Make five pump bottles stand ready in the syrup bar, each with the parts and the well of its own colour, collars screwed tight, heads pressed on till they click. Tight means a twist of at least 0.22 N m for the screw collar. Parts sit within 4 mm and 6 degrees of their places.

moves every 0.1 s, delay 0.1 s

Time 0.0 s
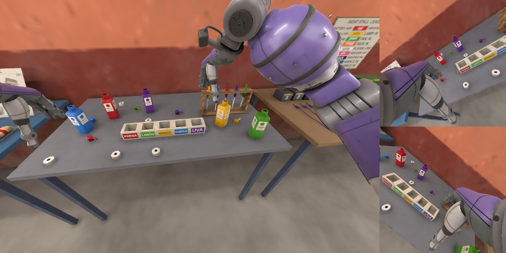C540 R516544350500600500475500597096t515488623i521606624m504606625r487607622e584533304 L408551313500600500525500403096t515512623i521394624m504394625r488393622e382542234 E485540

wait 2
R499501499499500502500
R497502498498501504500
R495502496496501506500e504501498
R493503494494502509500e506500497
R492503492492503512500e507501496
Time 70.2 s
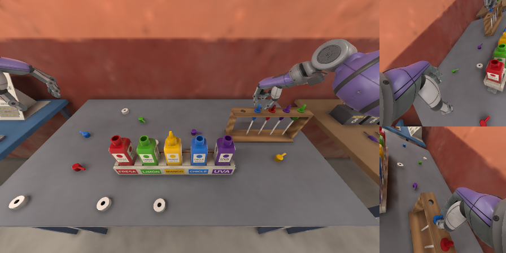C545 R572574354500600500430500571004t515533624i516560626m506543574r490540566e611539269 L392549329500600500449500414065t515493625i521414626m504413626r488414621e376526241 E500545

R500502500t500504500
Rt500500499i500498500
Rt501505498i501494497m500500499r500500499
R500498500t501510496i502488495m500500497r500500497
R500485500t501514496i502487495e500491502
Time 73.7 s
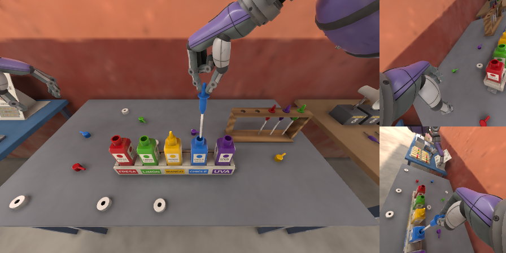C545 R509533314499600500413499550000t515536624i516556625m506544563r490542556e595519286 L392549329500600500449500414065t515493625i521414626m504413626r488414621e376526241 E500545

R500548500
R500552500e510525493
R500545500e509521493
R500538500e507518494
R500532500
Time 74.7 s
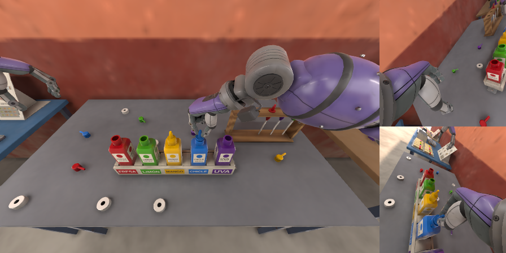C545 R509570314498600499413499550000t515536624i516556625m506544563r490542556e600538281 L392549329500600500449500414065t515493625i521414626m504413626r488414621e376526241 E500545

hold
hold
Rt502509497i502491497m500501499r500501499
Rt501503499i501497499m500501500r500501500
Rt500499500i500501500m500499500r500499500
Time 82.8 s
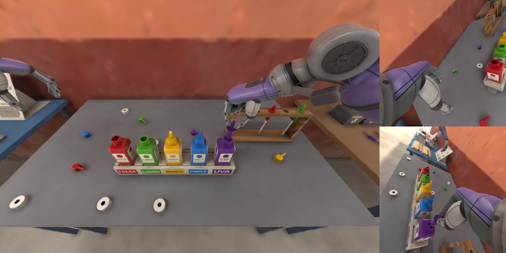C545 R531562315496600502413496550000t515535624i516556625m507545563r490543555e615534265 L392549329500600500449500414065t515493625i521414626m504413626r488414621e376526241 E500545

R500523500e503506495
R500517500
R500510500
hold
hold
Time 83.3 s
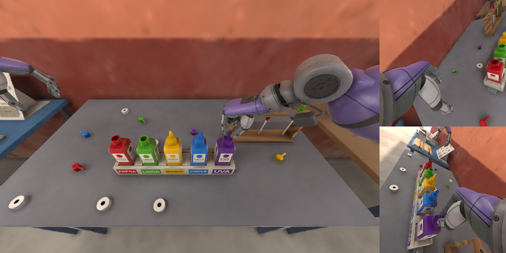C545 R531571315496600502413496550000t515535624i516557626m507545563r490543555e616537263 L392549329500600500449500414065t515493625i521414626m504413626r488414621e376526241 E500545

hold
Rt501507498i501493498
Rt500499500i500499500
Ri500501500
Rt500498500i500501500
Ri500502500
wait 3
R500493500499501499500t500496500i499505499m500500502r500499502
R500480500499502497500r500499505
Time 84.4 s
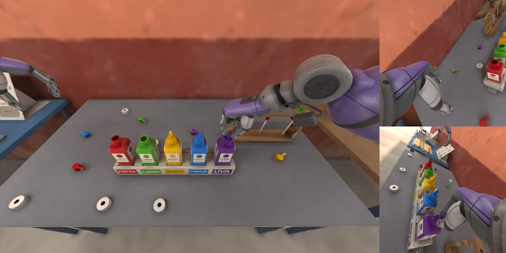C545 R531571315496600501413496550004t515533624i516559626m507545563r490543555e616537263 L392549329500600500449500414065t515493625i521414626m504413626r488414621e376526241 E500545

R508475507499505496500t500497500i499504500m500499507r500498507
R523482518499508498500m500499504r500498506
R536492526499511500500m499499507r500499505
R542498529500511500500m499500505
R544500532500511499500m499500505r500500502
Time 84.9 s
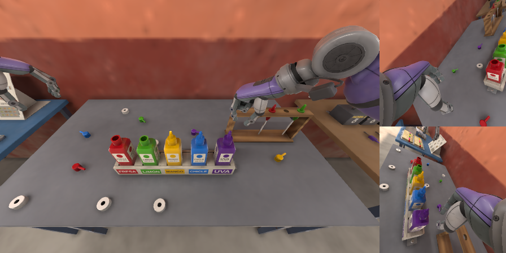C545 R542562322499600500421500561009t515529624i515564626m506543571r490540564e616533263 L392549329500600500449500414065t515493625i521414626m504413626r488414621e376526241 E500545

R543500532500511499500m500500502
R543500531500511500500m500500501r500500501
R545500531501512500500e502495497
R544500531501512500500
R543500532501511499500
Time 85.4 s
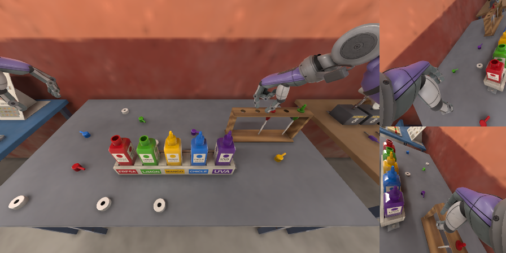C545 R565562339499600500435500576009t515529624i515564626m506543574r490540566e618533260 L392549329500600500449500414065t515493625i521414626m504413626r488414621e376526240 E500545

R540501530500510499500
R538500528500510499500
R532500523500509500500
R522500516501506500500
R513500510501504499500
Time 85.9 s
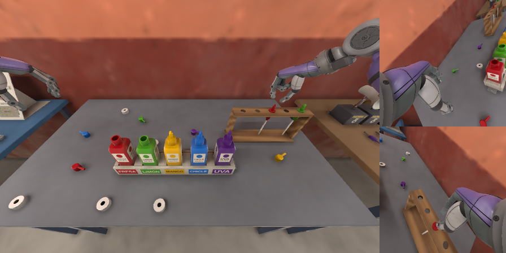C545 R584562353499600499449500586009t515529624i515564626m506543574r490540566e615532263 L392549329500600500449500414065t515493625i521414626m504413626r488414621e376526240 E500545

R505500504
hold
hold
R500510500
R500521501
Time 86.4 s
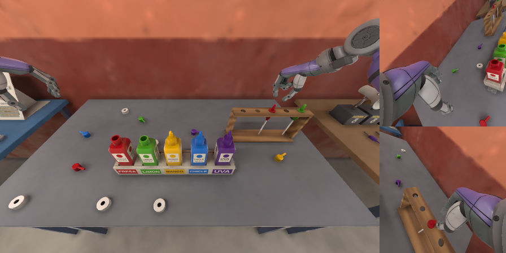C545 R587563354500600500450500587009t515529624i515564626m506543574r490540566e615532264 L392549329500600500449500414065t515493625i521414626m504413626r488414621e376526241 E500545

R500526501
R500524500t500502501i500496500
R500517500t500504501i501494500
R500510500t500504500i501494500
R500505500t500506500i500495500
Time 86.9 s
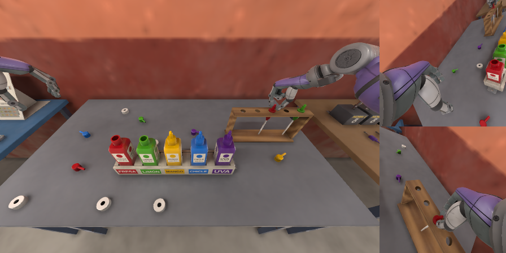C545 R587573355500600500450500587005t515532625i516560626m506543574r490540566e615536263 L392549329500600500449500414065t515493625i521414626m504413626r488414621e376526241 E500545

Rt500503499i500497499
Rt501507498i501493497m500500499r500500499
Rt501512496i502488495m500500497r500500497
R500497500t501514495i502486495
R500484500i502487495m500500497r500500497
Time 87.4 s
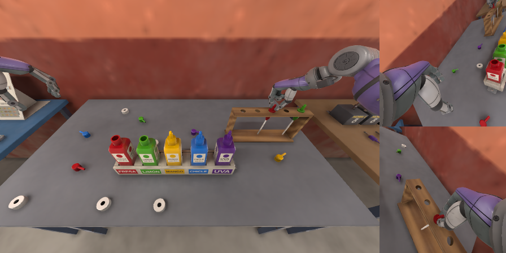C545 R587574354500600500450500587000t515535624i516556625m506544572r490540564e615537263 L392549329500600500449500414065t515493625i521414626m504413626r488414621e376526241 E500545

R500469500m500500497r500500497e499488503
R500455500500499500500t502513496m500500497e497482507
R500445500500498500500m500500497r500500497e495480509
R500442500499498500500e492479512
R499441500499498500500m500500497r500501497e490476513
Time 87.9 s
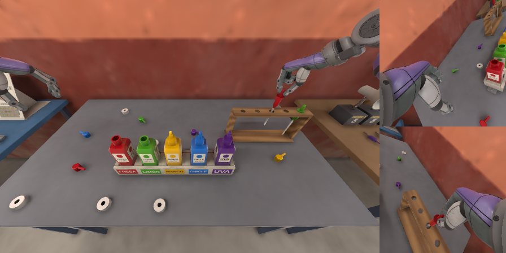C545 R587552354500600500449500586000t515536624i516556625m506544568r490540559e613528267 L392549329500600500449500414065t515493625i521414626m504413626r488414621e376526241 E500545

R496441499500497500500e488477514
R489447497500497500500e487479514
R472464492500497500500m500500497r500501498e491485510
R455482488e496492504
R446495485500498500500
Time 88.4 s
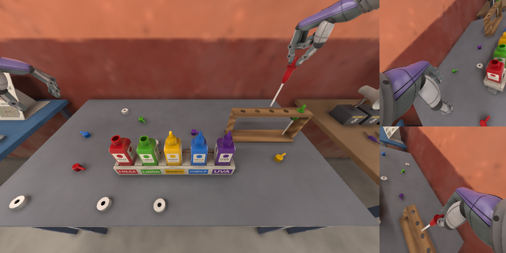C545 R576530352500600500445500583000t515536624i516556625m506544564r490542556e609519272 L392549329500600500449500414065t515493625i521414626m504413626r488414621e376526241 E500545

R444499484500497500500
R445501485
R444501485499498500500
R443501484500497501500
R443501484500497501500e486494514
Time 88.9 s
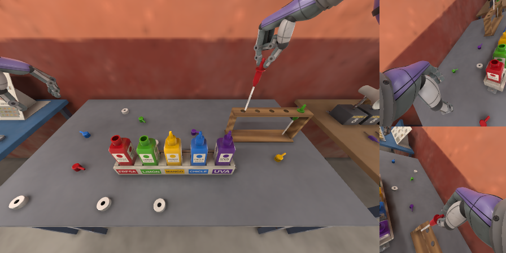C545 R549529344501600500442500581000t515536624i516556625m506544563r490542556e605519276 L392549329500600500449500414065t515493625i521414626m504413626r488414621e376526241 E500545

R444501484500497501500
R443500484
R443500484500498500500
R445501485500497500500
R445501484
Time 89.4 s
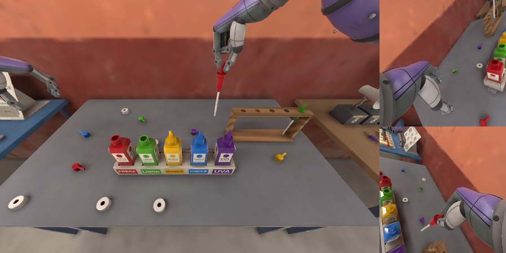C545 R520529336500600500438500579000t515536624i516556625m506544563r490542556e595516285 L392549329500600500449500414065t515493625i521414626m504413626r488414621e376526241 E500545

R445500484500498500500e467488517
R443500484500497500500e464487516
R443501485500497501500
R444502485500498501500
R445500485500498500500
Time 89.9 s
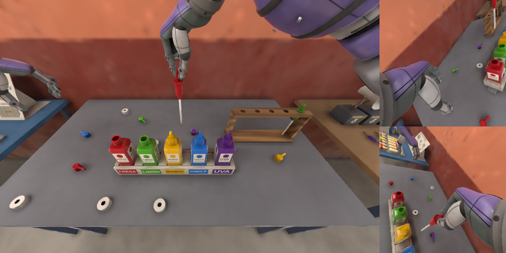C545 R488530327500600500435500576000t515536624i516556625m506544563r490542556e572511296 L392550329500600500449500414065t515493625i521414626m504413626r488414621e376526241 E500545

R445500484500497500500
R445500484e454490505
R443500484500498501500e452490502
R444501484500498501500e451491499
R448501485501497501500e455492496
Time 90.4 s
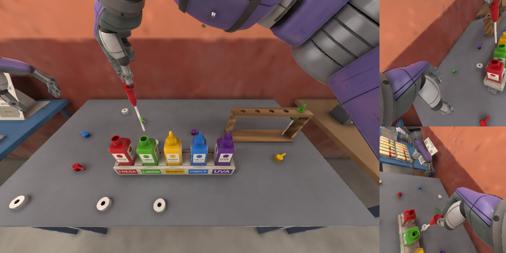C545 R461530320500600499432501573000t515536624i516556625m506544563r490542556e552506298 L392549329500600500449500414065t515493625i521414626m504413626r488414621e376526241 E500545

R452501486e460484491
R463500489500498500500e469481489
R475500493e481481489
R488500497
hold
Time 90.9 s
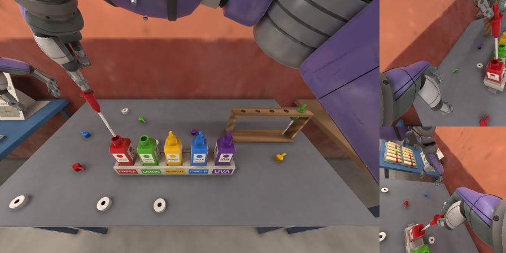C545 R442531314501600500429501571000t515536624i516556625m506544563r490542556e533498293 L392549329500600500449500414065t515493625i521414626m504413626r488414621e376526241 E500545

hold
hold
R500505502502500501500
R500513503503500502500e507499501
R500527502e507497500
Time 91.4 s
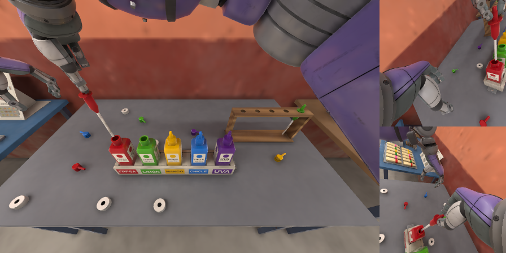C545 R441532315500600501429499571000t515536624i516556625m506544563r490542556e533498294 L392549329500600500449500414065t515493625i521414626m504413626r488414621e376526241 E500545

R500539501e505502502
R500549500
R500551500
R501546500
R501538500e499527508
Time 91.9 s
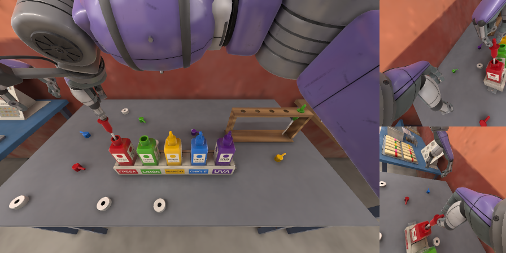C545 R441556315499600502429498571000t515536624i516556625m506544563r490542556e535505297 L392549329500600500449500414065t515493625i521414626m504413626r488414621e376526240 E500545

R500533500e500529508
R500530500t503514496i502488496m500501499r500501500e498528506
R500523500e499522504
R500519499e499519503
R500509500e501512502
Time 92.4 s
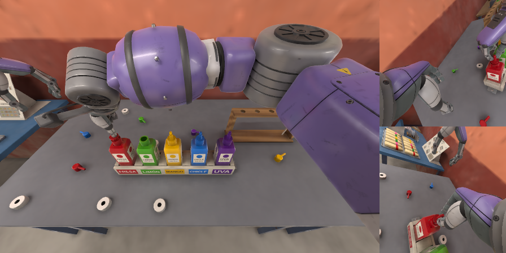C545 R441570315499600502429498571000t516536624i516557625m506545562r490543556e535517299 L392550329500600500449500414065t515493625i521414626m504413626r488414621e376526240 E500545

Rt501512496e501506501
hold
hold
Rt501508497i502491497
Rt500503499i500497499
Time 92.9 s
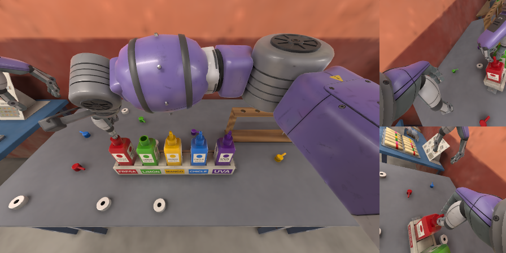C545 R441571315499600502429497571000t516536624i516557626m506545562r490543556e535519300 L392549329500600500449500414065t515493625i521414626m504413626r488414621e376526241 E500545

Rt500499500i500501500
Rt500499500
Rt500499500i500502500
Rt500498500
Ri499502500
Rm500500501
R500498500t500499500i499503500m500500502r500498505
R500485500499501499500t500497500i500504500m500499507r500497506
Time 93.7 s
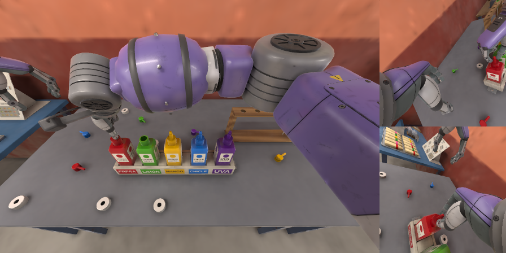C545 R441571315499600502429497571005t515533624i515560626m506545563r490543556e535519300 L392549329500600500449500414065t515493625i521414626m504413626r488414621e376526241 E500545

R504474501498501499500m500499505r500497507
R522478505498503499500m500499507r500499505
R542489510499504499500m500500505r500500504e539492503
R553496512499505500500m500500505e548495502
R555499512499505500500e552498499
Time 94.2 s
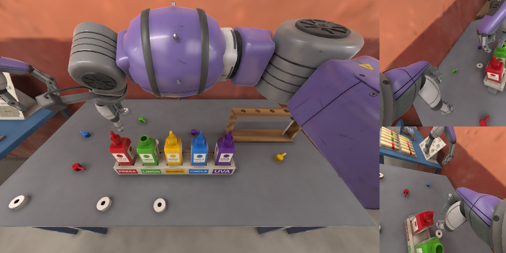C545 R450562317500600500432500574009t515530624i516564626m507543571r490540565e543515300 L392549329500600500449500414065t515493625i521414626m504413626r488414621e376526241 E500545

R556500513500504500500e551501496
R555501513500504499500e552500492
R556502513500505499500
R556500512499505500500
R555501512499504500500
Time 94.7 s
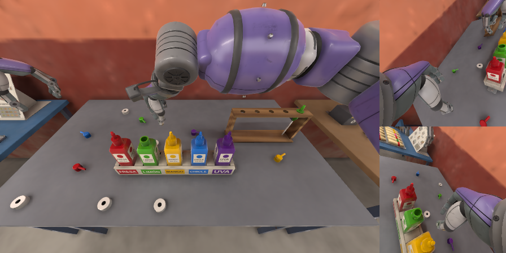C545 R479563324499600501439499579009t515530624i516564626m507544574r490540566e570516297 L392550329500600500449500414065t515493625i521414626m504413626r488414621e376526240 E500545

R554500512500504499500
R555500513500505499500e544502477
R555500512500505500500e539500475
R556500513500505500500
R554499512500504499500
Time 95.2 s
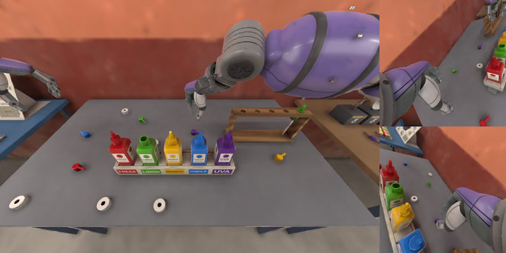C545 R511563331499600501446499584009t515530624i516564626m507544574r490540566e598518283 L392549329500600500449500414065t515493625i521414626m504413626r488414621e376526240 E500545

R555500513499505499500
R555500513499505500500
R555500513500505500500
R555500512500504499500e521504474
R555500512500504499500e518502475
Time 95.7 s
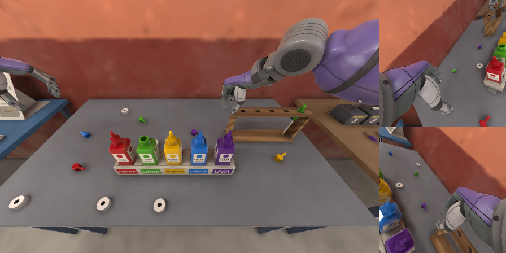C545 R537562336499600500453500588009t515530624i516564626m507544574r490540566e610521271 L392549329500600500449500414065t515493625i521414626m504413626r488414621e376526240 E500545

R554500513500505500500e516501476
R554500513500505500500
R556501513500505500500
R555501512500505500500
R555500512500505499500
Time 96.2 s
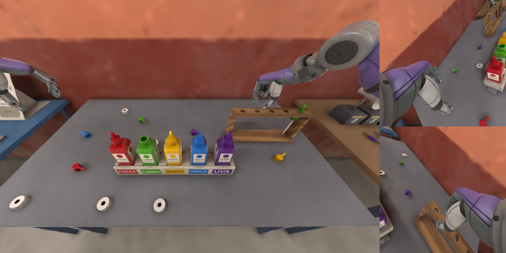C545 R566563343499600500460500592009t515530624i516564626m507544574r490540566e618523259 L392549329500600500449500414065t515493625i521414626m504413626r488414621e376526240 E500545

R555499512500505499500
R555500513500505500500
R556500513500504500500
R555500513500504499500e500498500
R550500512500505499500
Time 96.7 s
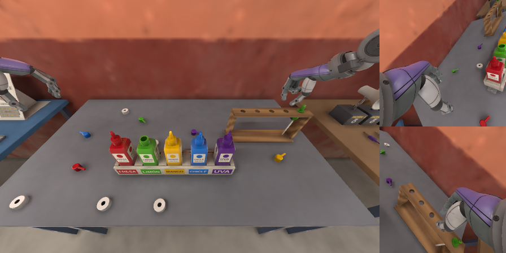C545 R595563349499600500468500595009t515530624i516564626m507544574r490540566e620525256 L392549329500600500449500414065t515493625i521414626m504413626r488414621e376526241 E500545

R546499511501504499500
R535500508501503500500
R524501505500502500500
R512500503
R504500501500501499500
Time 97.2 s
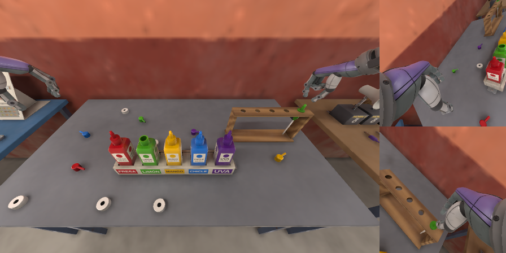C545 R616562354499600500474500596009t515530624i516564626m507544574r490540566e618524258 L392549329500600500449500414065t515493625i521414626m504413626r488414621e376526241 E500545

hold
hold
R500510500
R500521501
R500526501
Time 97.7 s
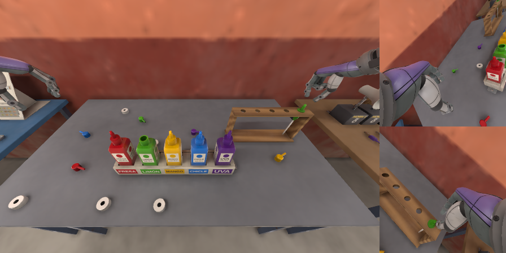C545 R617564354500600500475500597009t515530624i516564626m507544574r490540566e618525259 L392549329500600500449500414065t515493625i521414626m504413626r488414621e376526241 E500545

R500524501t500502500i500496500
R500517500t500505500i500494500
R500510499i500494500
R500505500t500504500i501495500
Rt500504500
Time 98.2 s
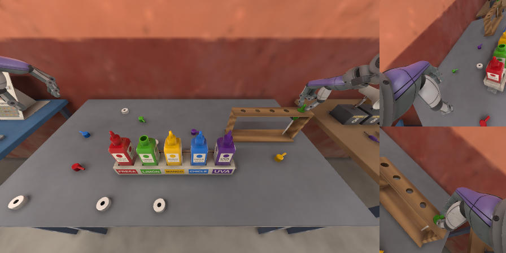C545 R617574354500600500474500597002t515534624i516559626m507544574r490540566e619528258 L392549329500600500449500414065t515493625i521414626m504413626r488414621e376526241 E500545

Rt500504499i501494498
Rt501509497i502489496m500500497r500501498
R500497500t501511496i502488495r500500497
R500484500m500500497r500500497
R500468500t501512495i501488495m500500497r500500497e499487501
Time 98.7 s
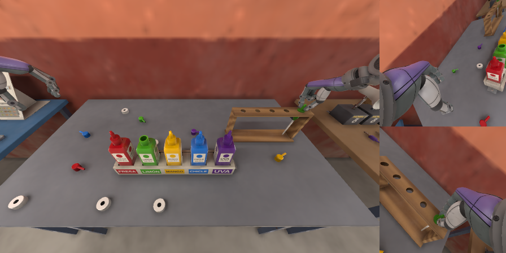C545 R617574354500600500474500597000t515535624i517556625m507544572r490541564e619528258 L392549329500600500449500414065t515493625i521414626m504413626r488414621e376526241 E500545

R500454500500499500500t502513495m500500497r500500497
R499445500500498500500m500500497r500500497
R499442500500498500500m500500497r500501497
R500442500500498500500
R498441500500498500500i502487495m500500497r500501497
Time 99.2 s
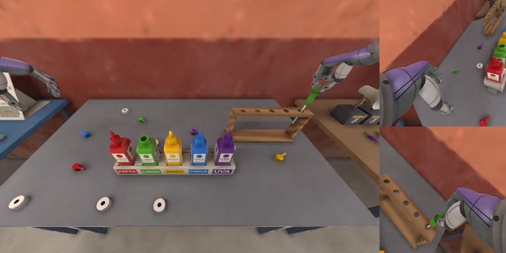C545 R617551354500600500473500596000t515536623i516556625m507544567r490541559e617521261 L392549329500600500449500414065t515493625i521414626m504413626r488414621e376526241 E500545

R493445500500498500500e486472514
R477454499500497499500m500500497r500501498
R461468498499497499500
R448484498499497500500
R443495499500498500500
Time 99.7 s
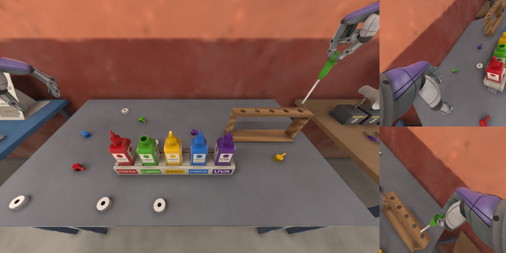C545 R608526354500600500468500595000t515536623i516556625m507544563r490542556e611510266 L392549329500600500449500414065t515493625i521414626m504413626r488414621e376526241 E500545

R442503498500498500500e499499502
R441503498500498501500e497496502
R442502497500498501500e494497507
R441502497500497501500e491497511
R441503496500497500500e489495512
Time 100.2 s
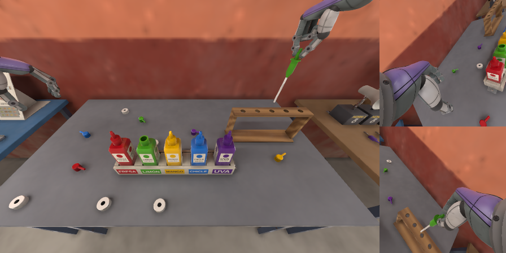C545 R575525353500600500464500593000t515536623i516556625m507544563r490543556e609508269 L392549329500600500449500414065t515493625i521414626m504413626r488414621e376526241 E500545

R442503494
R443502491500498501500
R443502489500497501500
R443502487e483491514
R444503486500498500500e481490514
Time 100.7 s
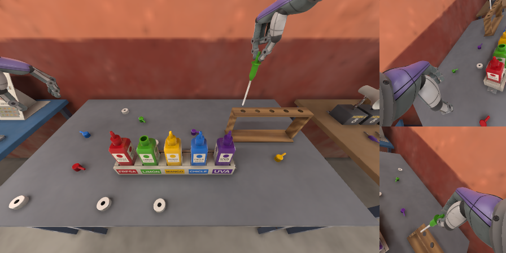C545 R548527349500600500461500592000t515536623i516556625m507544563r490543556e603506275 L392549329500600500449500414065t515493625i521414626m504413626r488414621e376526241 E500545

R444502483500497500500e479489514
R445503482e478490514
R445502479500498501500e477489513
R446503478500497501500e475490513
R447502476500497500500e471488513
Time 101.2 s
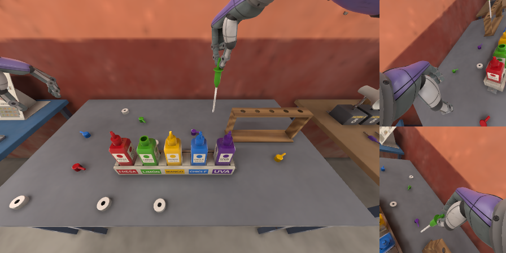C545 R519528341500600500458500591000t515536623i516556625m507544563r490543556e592501282 L392549329500600500449500414065t515493625i521414626m504413626r488414621e376526241 E500545

R446501475500498500500
R448502474500498500500
R449503474500497501500
R449502474e462488508
R449502475500498500500e459487506
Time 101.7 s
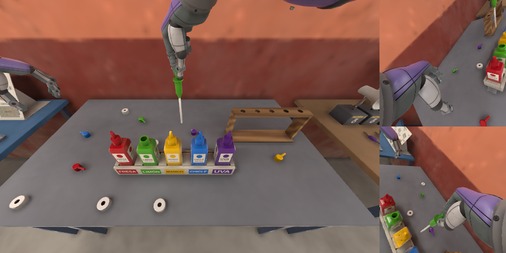C545 R491529327500600500453500588000t515536623i516556625m507544563r490543556e575495289 L392549329500600500449500414065t515493625i521414626m504413626r488414621e376526241 E500545

R450502475500498500500e457489505
R455502478500498500500e461492503
R466502483e470493500
R477501489500499501500
R489500495
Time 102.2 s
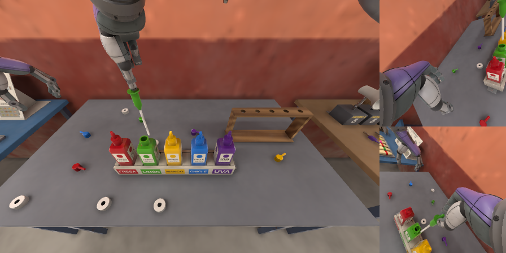C545 R467530316501600500451500587000t515536623i516556625m507544563r490543556e555489291 L392549329500600500449500414065t515493625i521414626m504413626r488414621e376526241 E500545

R496500498
hold
hold
R501506500502500501500
R501514500503500503500
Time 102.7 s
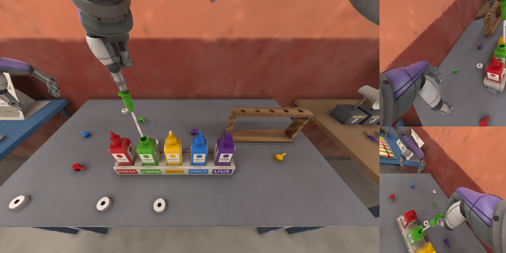C545 R464530314500600500450499587000t515536623i516556625m507544563r490543556e552489291 L392549329500600500449500414065t515493625i521414626m504413626r488414621e376526241 E500545

R501527500
R501539500501500501500
R500548500
R500552500e498520509
R500547500
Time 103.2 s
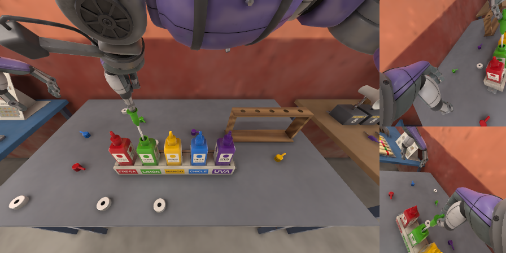C545 R464546315497600504450495587000t515536623i516556625m507544563r490543556e554496294 L392549329500600500449500414065t515493625i521414626m504413626r488414621e376526241 E500545

R500539499
R500532499
R500530500
R500524500
R500516500
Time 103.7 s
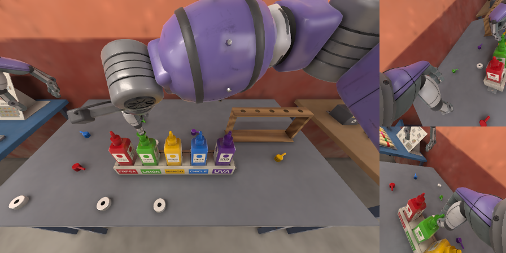C545 R464568314497600503450496587000t515536623i516556625m507544563r490543556e552507298 L392549329500600500449500414065t515493625i521414626m504413626r488414621e376526241 E500545

R500509500
R500503500
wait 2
Rt501506498i501494498
Rt500501500i500499500
Rt500499500i500501500
